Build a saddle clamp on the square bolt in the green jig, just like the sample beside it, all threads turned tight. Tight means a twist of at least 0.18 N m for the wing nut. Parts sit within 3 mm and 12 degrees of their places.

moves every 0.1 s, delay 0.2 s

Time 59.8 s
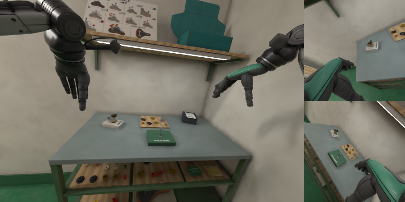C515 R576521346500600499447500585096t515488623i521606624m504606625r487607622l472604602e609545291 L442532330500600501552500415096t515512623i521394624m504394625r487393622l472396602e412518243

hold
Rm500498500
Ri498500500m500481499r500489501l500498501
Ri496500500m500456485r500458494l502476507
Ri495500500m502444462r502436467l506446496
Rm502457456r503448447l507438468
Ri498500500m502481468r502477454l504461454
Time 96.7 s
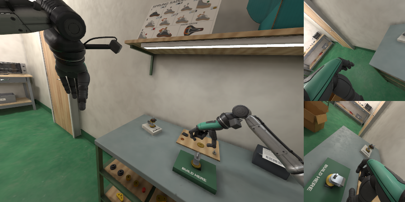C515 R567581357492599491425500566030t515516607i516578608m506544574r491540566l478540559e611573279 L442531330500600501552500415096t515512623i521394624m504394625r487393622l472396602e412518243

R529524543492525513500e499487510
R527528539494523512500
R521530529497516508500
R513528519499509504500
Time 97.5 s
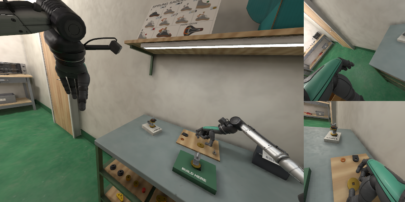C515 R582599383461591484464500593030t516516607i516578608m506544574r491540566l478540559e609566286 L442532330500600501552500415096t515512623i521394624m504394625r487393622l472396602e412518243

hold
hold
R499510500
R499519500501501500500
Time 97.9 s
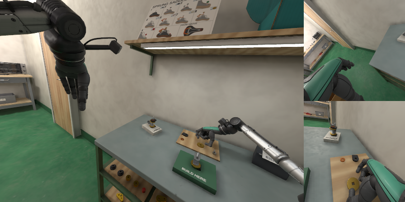C515 R582599383461591485464500593030t516516607i516578608m506544574r491540566l478540559e609567286 L442532330500600501552500415096t515512623i521394624m504394625r487393622l472396602e412518243

R499517500
R500509500
R500505500
R500505500
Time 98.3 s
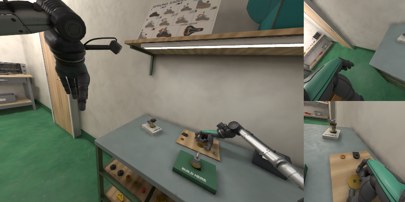C515 R582605383461591486465499594030t516516607i516578608m506544574r491540566l478540559e609569285 L442532330500600501552500415096t515512623i521394624m504394625r487393622l472396602e412518243

hold
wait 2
Rt500505500i500495500
hold
Ri500495500
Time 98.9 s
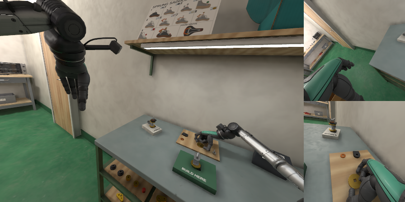C515 R582606384461591486465499594030t516516607i516578608m506544574r491540566l478540559e609570286 L442532330500600501552500415096t515512623i521394624m504394625r487393622l472396602e412518243

Rt500504500i500495500
Rt500502499i501496499
Rt500511497i502489496m500500498r500500498l501500498
Rt501519494i503482492m500500497r500500497
Rt502521493i504481491m500500497l501500497
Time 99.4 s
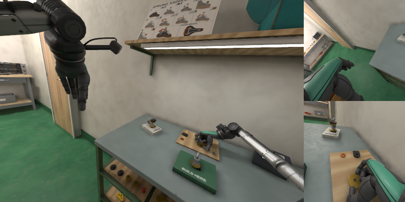C515 R582606384461591486465499594023t517520607i517572608m506544574r491540566l478540559e609570286 L442532330500600501552500415096t515512623i521394624m504394625r487393622l472396602e412518243

Rt502522492i504479490m500500497r500500497
Rt502523492i504478490m500500497r500500497l500500498
Rm500500497l500500498
Rm500500497r500500497l500500498
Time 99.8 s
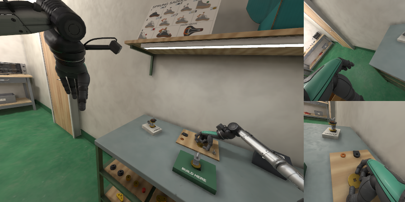C515 R582606384461591486465499594022t517521607i518572608m506544570r491540562l479540556e609570286 L442532330500600501552500415096t515512623i521394624m504394625r487393622l472396602e412518243

hold
Rm500500497r499500497l500501498
R500499500
R500497500m500500497r500501498l500501498
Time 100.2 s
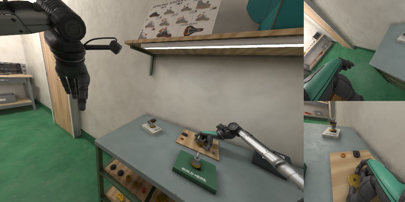C515 R582606384461591486465499594022t517521607i518572608m506544566r491540559l479540553e609570286 L442532330500600501552500415096t515512623i521394624m504394625r487393622l472396602e412518243

R500494500t501521492i502480490m500501498
R499486498500499500500t501516494i501484493m500501498r500501498l500501498
R497476494t501511496i501488496m500501498
R491468485500498500500i501489496r499501499
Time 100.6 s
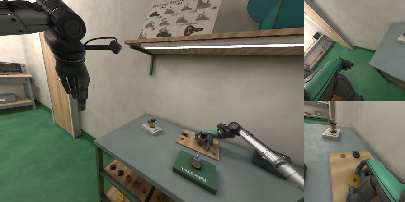C515 R582604383461591486464499593023t517521607i517572608m506545563r491540557l478541551e609569285 L442532330500600501552500415096t515512623i521394624m504394625r487393622l472396602e412518243

R485464472500497500500t501513495i502487495r500502500
R480466462500496500500t501515495i502485494
R477471455499495500500t501518494i503483493r500502500e504516477
R475477451499495500500t501520492i503481491m500500501e503517476
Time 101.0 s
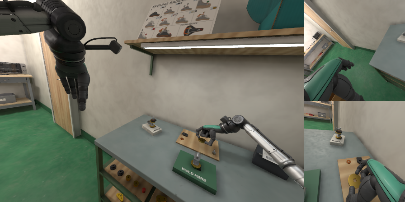C515 R576590372462591485461499592023t518520607i517572608m506545562r490542556l478542550e611573279 L442532330500600501552500415096t515512623i521394624m504394625r487393622l472396602e412518243

R474483450499495500500t501522492i503479490e501519476
R475489453499496501500t501523491i504478489e499518477
R478493460
R485496472
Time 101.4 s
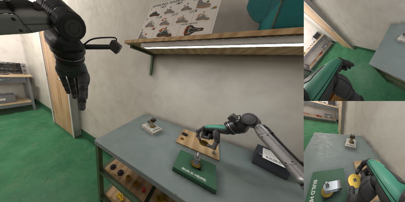C515 R568582354464592483456499590023t518521607i516572608m506545563r490543556l478542550e612579271 L442531330500600500552500415096t515512623i521394624m504394625r487393622l472396602e412518243

R493499487
R498500497499499500500
hold
hold
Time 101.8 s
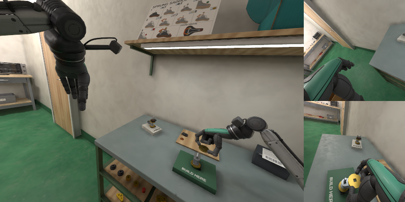C515 R563581344464592482455500589023t517521607i517572608m506545563r490543556l478542550e611584265 L442532330500600501552500415096t515512623i521394624m504394625r487393622l472396602e412518243

hold
hold
R499499500
hold
hold
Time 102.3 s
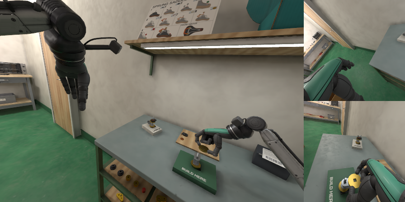C515 R563581344464591482454500589023t517521607i517572608m506545563r490543556l478542550e611584265 L442532330500600501552500415096t515512623i521394624m504394625r487393622l472396602e412518243

R500499499
hold
R499499499
R494500496500499500500
R488500493501499500500
R485501492501499500500
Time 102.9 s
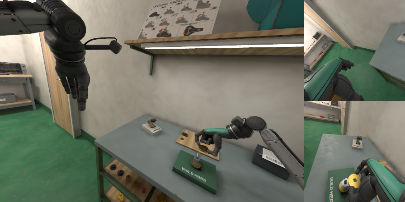C515 R561581344464591481454500589023t517521607i517572608m506545563r490543556l478542550e611584265 L442532330500600501552500415096t515512623i521394624m504394625r487393622l472396602e412518243

R486503493501498500500
R492504495
R498505498
R500505500
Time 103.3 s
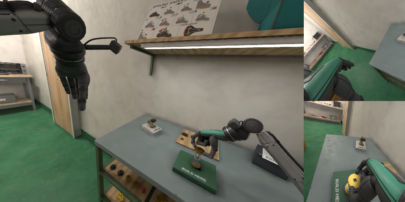C515 R556583341465592482452499588023t517521607i517572608m506545563r490543556l478542550e610586264 L442532330500600501552500415096t515512623i521394624m504394625r487393622l472396602e412518243

R500506500
hold
hold
hold
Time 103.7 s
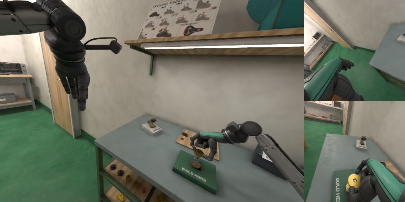C515 R556585341465592482452499588023t517521607i517572608m506545563r490543556l478542550e610586263 L442532330500600501552500415096t515512623i521394624m504394625r487393622l472396602e412518243

R501505500499501501500
R501510500498501502500
R500511500
R500510500
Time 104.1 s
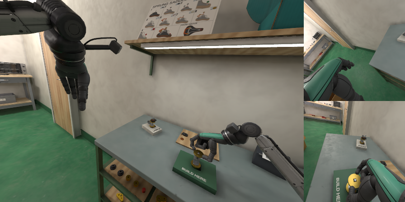C515 R556587341463591481453500588023t517521607i517572608m506545563r490543556l478542550e610587262 L442532330500600501552500415096t515512623i521394624m504394625r487393622l472396602e412518243

R500509500
R500508500t500518494i503483493
Rt500506498i501494498
Rt500499500i500501500
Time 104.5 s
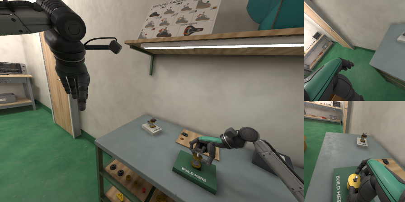C515 R556591341463591481453500588023t517521607i517572608m506545563r490543556l478542550e609589260 L442532330500600501552500415096t515512623i521394624m504394625r487393622l472396602e412518243

Rt500498500
Rt500497500i500502500
Rt499497500i500503500
Rt499496501i499505500m500499502r500499501l500499501
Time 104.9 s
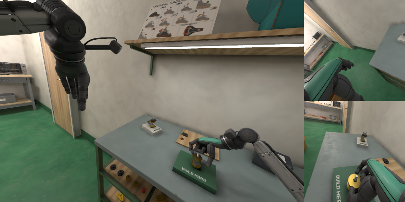C515 R556591341463591481453500588026t517519607i517573608m506545563r490543556l478542550e609589260 L442532330500600501552500415096t515512623i521394624m504394625r487393622l472396602e412518243

Rt499498500m500499505r500500503l500499503
Rm500498507r500499504l501498506
Rm500499507r500497505l500500504
Rm500500506r500498506l500499502
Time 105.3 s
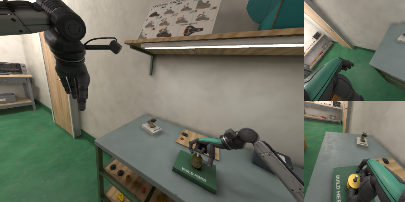C515 R556591341463591481453500588030t516515608i516578608m506544567r490543559l478540553e609589260 L442532330500600501552500415096t515512623i521394624m504394625r487393622l472396602e412518243

Rl500500502
Rm500501503r500501503
Rr500500502l500500503
Rm500500501
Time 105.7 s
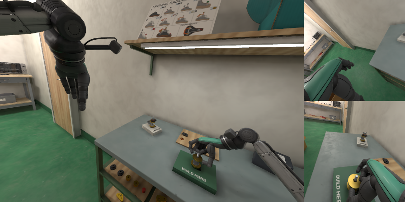C515 R556591341463591481453500588030t516516607i516578608m506544574r490541565l478540557e609589260 L442532330500600501552500415096t515512623i521394624m504394625r487393622l472396602e412518243

R500497500
R500483500l501500501
R501468503500500499500l501499501
R503467520502497495500
R506475539505494491500
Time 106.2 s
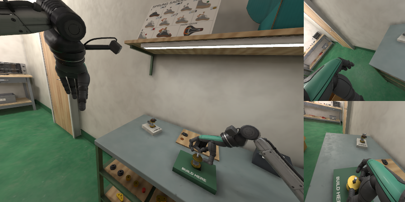C515 R557585342463591481453500588030t516516607i516578608m506544574r490540566l479539559e610586264 L442532330500600501552500415096t515512623i521394624m504394625r487393622l472396602e412518243

R508488554507492488500e506456540
R509499560509491486500
R509507561511490485500
R509511561512490485500
